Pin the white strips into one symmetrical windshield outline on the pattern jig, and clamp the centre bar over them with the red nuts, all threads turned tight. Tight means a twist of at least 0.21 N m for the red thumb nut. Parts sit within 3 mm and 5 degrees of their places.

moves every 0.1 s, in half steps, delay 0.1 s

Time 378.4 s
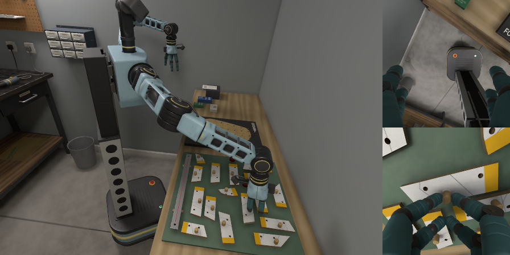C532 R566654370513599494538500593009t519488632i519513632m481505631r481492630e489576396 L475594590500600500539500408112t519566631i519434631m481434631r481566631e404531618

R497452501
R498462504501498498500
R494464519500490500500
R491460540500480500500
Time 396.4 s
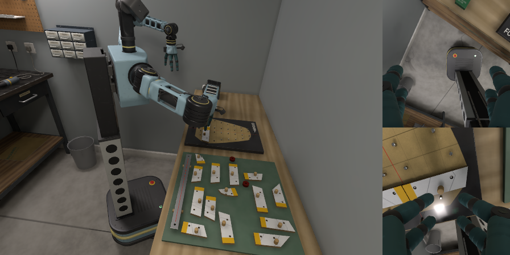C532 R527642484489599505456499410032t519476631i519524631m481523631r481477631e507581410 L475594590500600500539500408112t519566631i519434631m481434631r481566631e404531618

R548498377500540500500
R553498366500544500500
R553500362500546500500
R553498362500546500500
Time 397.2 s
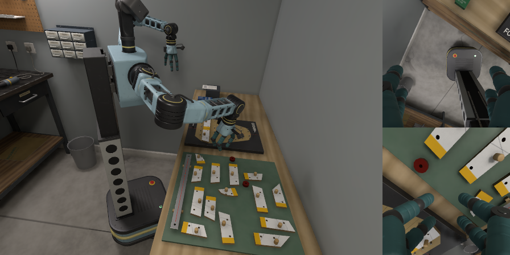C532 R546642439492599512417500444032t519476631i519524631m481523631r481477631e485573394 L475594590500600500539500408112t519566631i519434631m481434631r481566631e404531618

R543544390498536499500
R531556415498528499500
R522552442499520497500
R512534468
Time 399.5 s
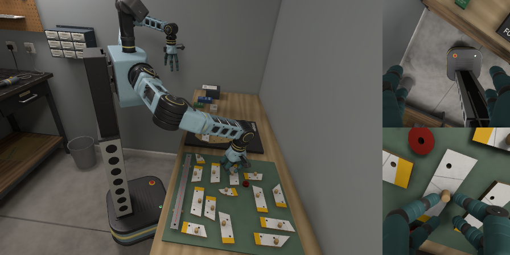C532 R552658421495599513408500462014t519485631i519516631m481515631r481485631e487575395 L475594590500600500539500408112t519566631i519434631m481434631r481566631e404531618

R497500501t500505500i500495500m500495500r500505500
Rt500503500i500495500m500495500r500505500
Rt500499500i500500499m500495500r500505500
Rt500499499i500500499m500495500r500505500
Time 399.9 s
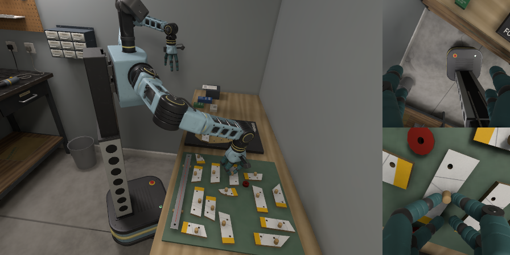C532 R552658421495599513408500462010t519487632i519513632m481510631r481490631e487575395 L475594590500600500539500408112t519566631i519434631m481434631r481566631e404531618

Rm500495500r500505500
Rt500504499i500495499m500498499r500502499
Rt500505499i500493498m500496498r500503498
hold
Rr500503498
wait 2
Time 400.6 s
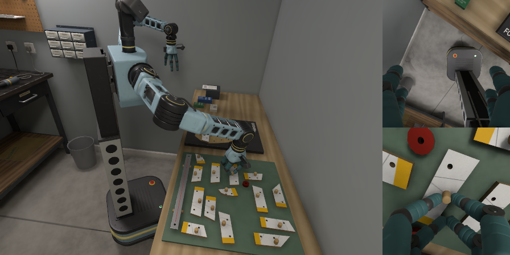C532 R552658421495599513408500462009t519488631i519513631m481506631r481493630e487575395 L475594590500600500539500408112t519566631i519434631m481434631r481566631e404531618

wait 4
R497494501
R497488501
R497476501
R497464501
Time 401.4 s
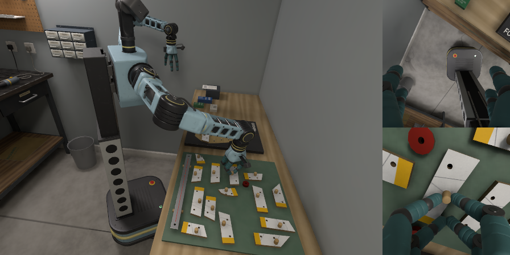C532 R552657421495599513408500462009t519488631i519513631m481506631r481493630e486574394 L475594590500600500539500408112t519566631i519434631m481434631r481566631e404531618

R497452501
R497444501
R497452501
R497464503
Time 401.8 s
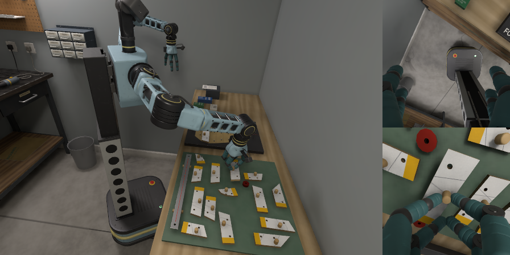C532 R552648421495599513408500462009t519488631i519513631m481506631r481493630e484573393 L475594590500600500539500408112t519566631i519434631m481434631r481566631e404531618

R494464517
R490460537
R483466567
R477480597
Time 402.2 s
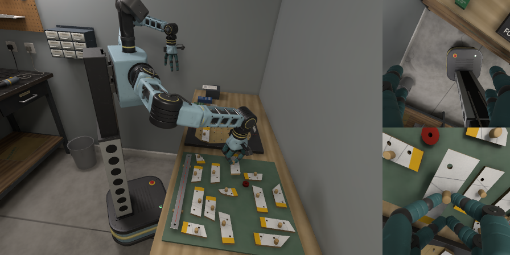C532 R551643426495599513408500462009t519488631i519513631m481506631r481493630e483572393 L475594590500600500539500408112t519566631i519434631m481434631r481566631e404530618

R469492629
R465498648
R461498662
R459498666
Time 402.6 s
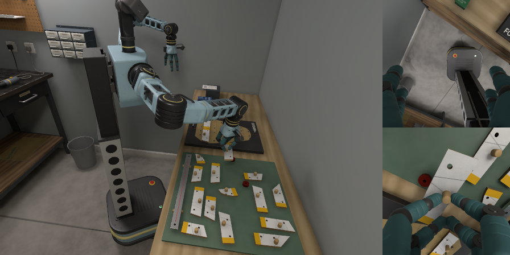C532 R546642449495599512408500462009t519488631i519513631m481506631r481493630e489575396 L475594590500600500539500408112t519566631i519434631m481434631r481566631e404530618

R458498667
R459498666e583536563
R463502652
R467508632
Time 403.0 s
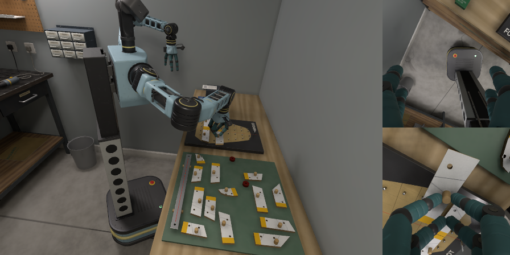C532 R540642474495599512408500462009t519488631i519513631m481506631r481493630e499580402 L475594590500600500539500408112t519566631i519434631m481434631r481566631e404531618

R475520600
R482530571
R489528539
R493520516
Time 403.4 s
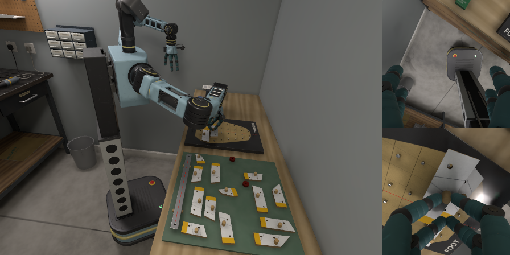C532 R536646492495599512408500462009t519488631i519513631m481506631r481493630e510585414 L475594590500600500539500408112t519566631i519434631m481434631r481566631e404531618

hold
hold
hold
hold
hold
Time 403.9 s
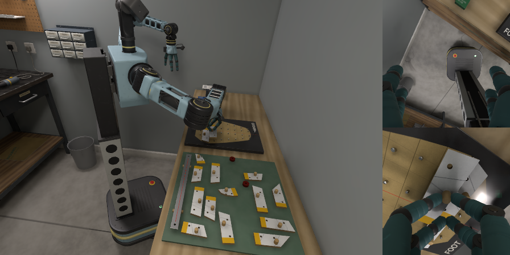C532 R536647492495599513408500462009t519488631i519513631m481506631r481493630e510586415 L475594590500600500539500408112t519566631i519434631m481434631r481566631e404531618

hold
R499500497
hold
hold
R498498499
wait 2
R498508499501500498500
R498518499502502496500
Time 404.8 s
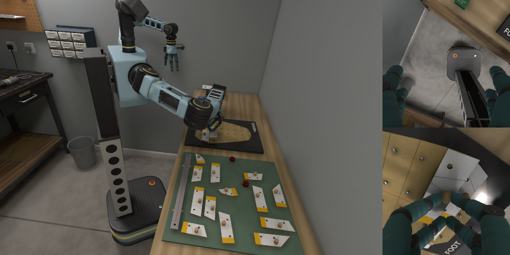C532 R536647492495599513408500462009t519488631i519513631m481506631r481493630e510586414 L475594590500600500539500408112t519566631i519434631m481434631r481566631e404531618

R496524498
R496522498
R498518499
R498514499
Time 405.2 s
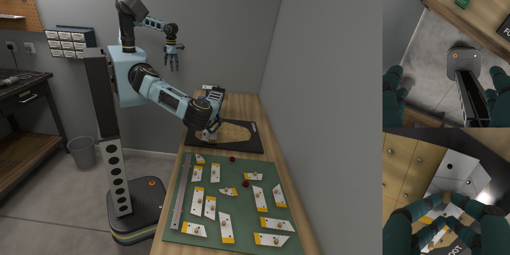C532 R536651492496599514407502463009t519488631i519513631m481506631r481493630e510587414 L475594590500600500539500408112t519566631i519434631m481434631r481566631e404531618

R498512499
R496512498
R496512498
R496510498
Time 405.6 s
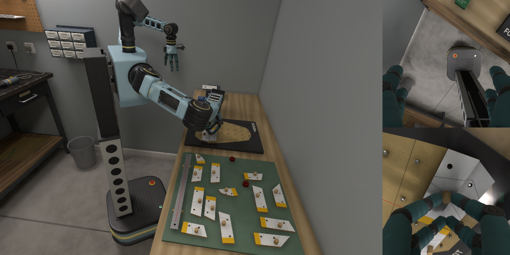C532 R536654492496599514407502463009t519488631i519513631m481506631r481493630e510588414 L475594590500600500539500408112t519566631i519434631m481434631r481566631e404531618

hold
R498502499
hold
R498500499
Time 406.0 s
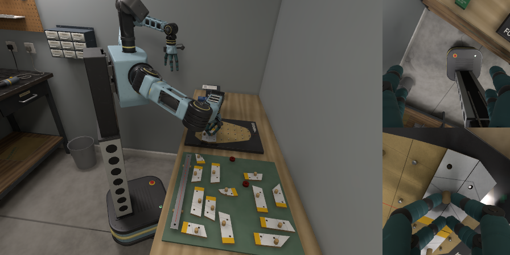C532 R536655492496599514407502463009t519488631i519513631m481506631r481493630e510588414 L475594590500600500539500408112t519566631i519434631m481434631r481566631e404531618

hold
hold
Rt500502499i500497499m500499499r500502499
R498496499t500501500i500501500m500499500r500499500
R498488499t500498500i500502500m500502500r500498500
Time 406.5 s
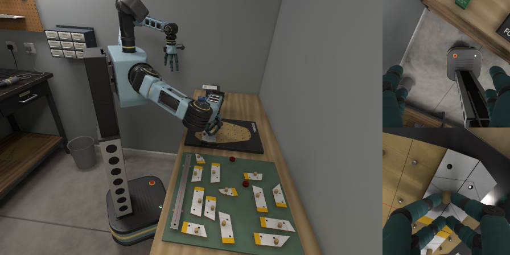C532 R536655492496599514407502463010t519487631i519513631m481507631r481493630e510588414 L475594590500600500539500408112t519566631i519434631m481434631r481566631e404531618

R498478499t500496500i500504500m500504500r500496500
R496462498t500489500i500510500m500514500r500488500
R496452498m500516501r500486501
R497454501
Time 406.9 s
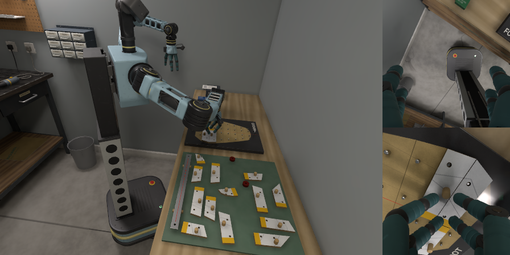C532 R536651492497599514407502463023t519480631i519519631m481514631r481486631e509587414 L475594590500600500539500408112t519566631i519434631m481434631r481566631e404531618

R498464499i500503500m500507500r500493500
R498468484
R497466463
R494472434r500499500
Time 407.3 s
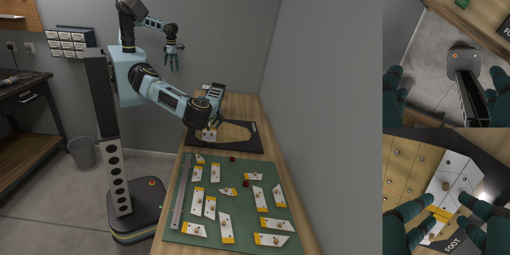C532 R536644491497599514407502463032t519476631i519524631m481523631r481477631e509585413 L475594590500600500539500408112t519566631i519434631m481434631r481566631e404531618

R491484406
R490496375
R491500354499500502500
R489500342
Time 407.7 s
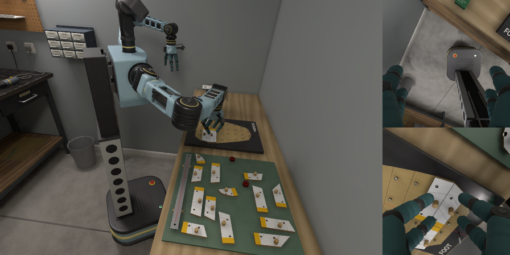C532 R535642474497599514407502463032t519476631i519524631m481524631r481477631e500580403 L475594590500600500539500408112t519566631i519434631m481434631r481566631e404531618

R489498338
R489498338
R488502339497500503500e403460468
R489524353
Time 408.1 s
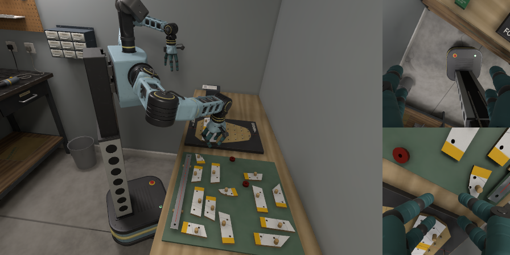C532 R533642443496599514407501463032t519476631i519524631m481524631r481476631e476568391 L475594590500600500539500408112t519566631i519434631m481434631r481566631e404531618

R491546373
R491558402
R494550430
R496530461
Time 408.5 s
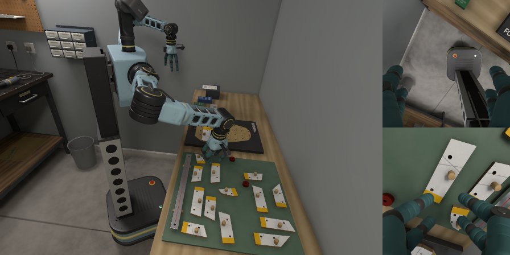C532 R532649426495599513407500462032t519476631i519524631m481524631r481476631e470566390 L475594590500600500539500408112t519566631i519434631m481434631r481566631e404530618

R497514483
hold
hold
hold
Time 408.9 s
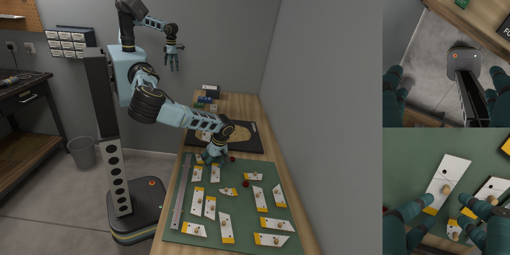C532 R532652422495599513407500463032t519476631i519524631m481524631r481476631e470566390 L475594590500600500539500408112t519566631i519434631m481434631r481566631e404530618

hold
hold
hold
R497498503
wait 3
R497512501t500506500i500494500m500495500r500505500
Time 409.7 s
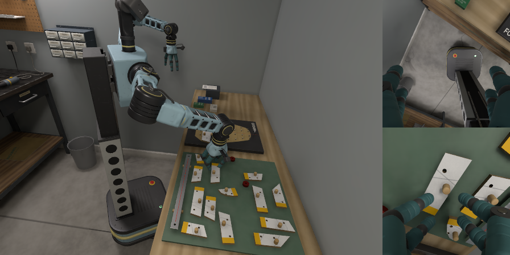C532 R532652423495599513407500463032t519476631i519524631m481524631r481476631e470566390 L475594590500600500539500408112t519566631i519434631m481434631r481566631e404530618

R497524501
R497532501t500506500i500494500m500495500
R498528499t500506500i500494500m500495500r500505500
R498520499t500506500i500494500m500495500r500505500
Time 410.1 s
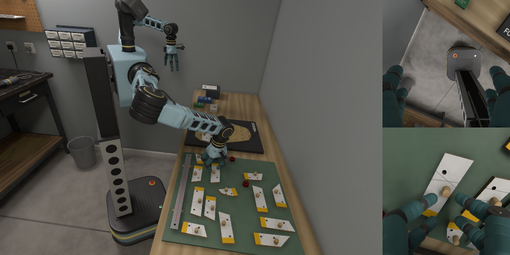C532 R532656423495599513407500463020t519482631i519518631m481519631r481481631e472567390 L475594590500600500539500408112t519566631i519434631m481434631r481566631e404530618

R496512498t500506500i500494500m500495500
Rt500506500i500494500m500495500r500505500
Rt500501500i500497500m500495500r500505500
Ri500499499m500495500
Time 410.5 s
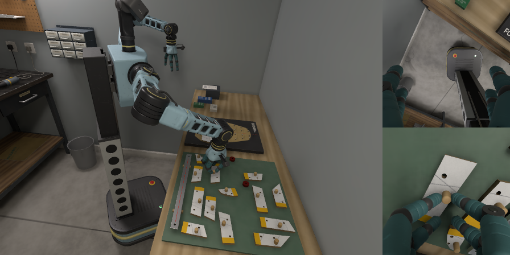C532 R532658422495599513407500463010t519487632i519513632m481514631r481485631e472567390 L475594590500600500539500408112t519566631i519434631m481434631r481566631e404530618

R497500501m500495500r500505500
Rt500501499m500495500r500505500
Rm500495500
Rm500496500r500505500
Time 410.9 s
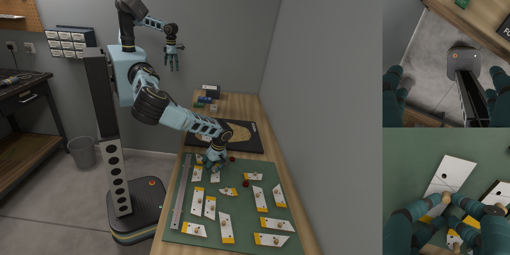C532 R532658423495599513407500463011t519487632i519514631m481508631r481492631e472567390 L475594590500600500539500408112t519566631i519434631m481434631r481566631e404530618

Rt500504498i500495498m500497498r500503498
Rt500505499i500494498m500496498r500504498
Rt500505499
Ri500494498m500496498
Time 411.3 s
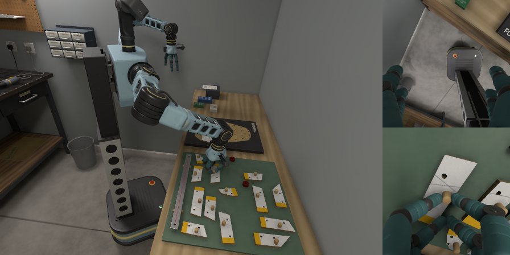C532 R532658423495599513407500463009t519488631i519513631m481506631r481493631e472567390 L475594590500600500539500408112t519566631i519434631m481434631r481566631e404530618

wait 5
R497494501
R497486501
R497476501
R498466499
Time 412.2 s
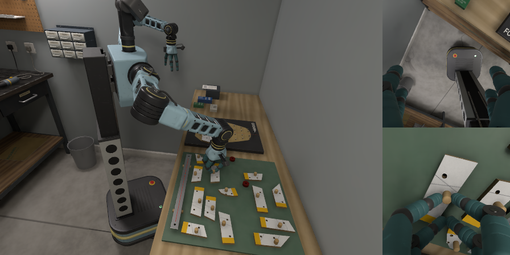C532 R532656423495599513407500463009t519488631i519513631m481506631r481493631e472567390 L475594590500600500539500408112t519566631i519434631m481434631r481566631e404530618

R497452501
R497444501
R497452501
R498464504
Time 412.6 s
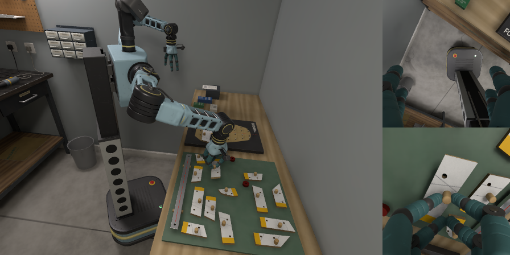C532 R532649423495599512407500463009t519488631i519513631m481506631r481493631e469565390 L475594590500600500539500408112t519566631i519434631m481434631r481566631e404530618

R502464516
R506460536
R513466565e527520503
R518482593502498501500
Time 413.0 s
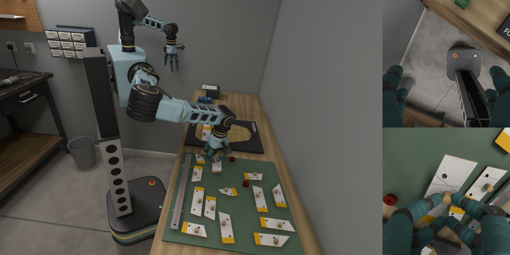C532 R533642428495599512407500463009t519488631i519513631m481506631r481493631e469565390 L475594590500600500539500408112t519566631i519434631m481434631r481566631e404530618

R523494624
R527498646
R530498658
R530498662
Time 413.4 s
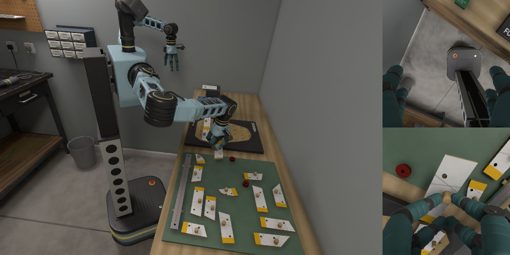C532 R538642450494599513408499462009t519488631i519513631m481506631r481493631e485572394 L475594590500600500539500408112t519566631i519434631m481434631r481566631e404530618

R530498664
R529498662
R526502647
R522508628501500498500
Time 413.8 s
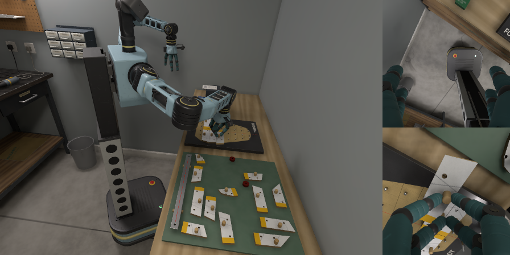C532 R543642477494599513408499462009t519488631i519513631m481506631r481493631e504581407 L475594590500600500539500408112t519566631i519434631m481434631r481566631e404530618

R518520598
R511530568
R505528537
R502520516
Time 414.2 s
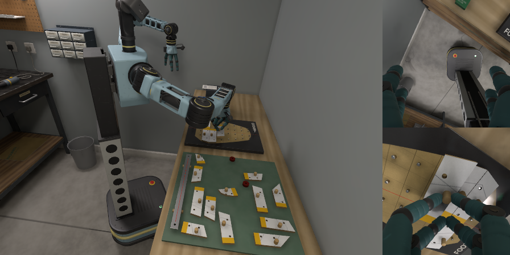C532 R546646491494599512408499462009t519488631i519513631m481506631r481493631e511586416 L475594590500600500539500408112t519566631i519434631m481434631r481566631e404530618

hold
hold
hold
hold
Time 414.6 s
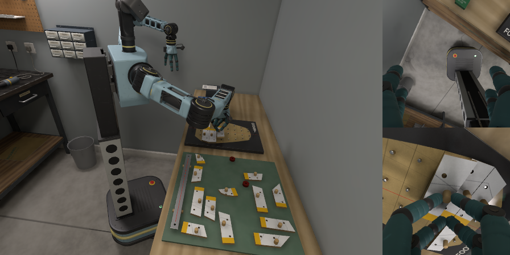C532 R546647492495599513408500462009t519488631i519513631m481506631r481493631e512587418 L475594590500600500539500408112t519566631i519434631m481434631r481566631e404530618

hold
hold
R497500497
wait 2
R499498497
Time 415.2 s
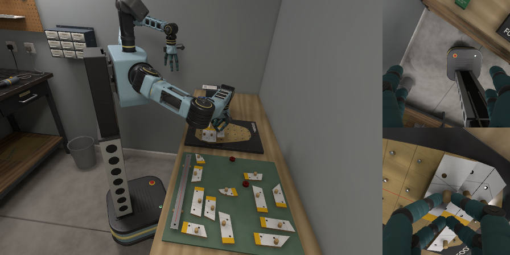C532 R546648492495599513408500462009t519488631i519513631m481506631r481493631e512587418 L475594590500600500539500408112t519566631i519434631m481434631r481566631e404530618

hold
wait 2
R500502500507504499500
R501506498512508497500
R501510498512506497500
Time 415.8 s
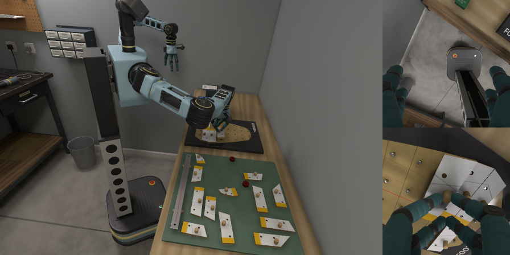C532 R546648492495599514407500462009t519488631i519513631m481506631r481493631e512587417 L475594590500600500539500408112t519566631i519434631m481434631r481566631e404530618

R499512497
R498514499
R497516501
R497516501
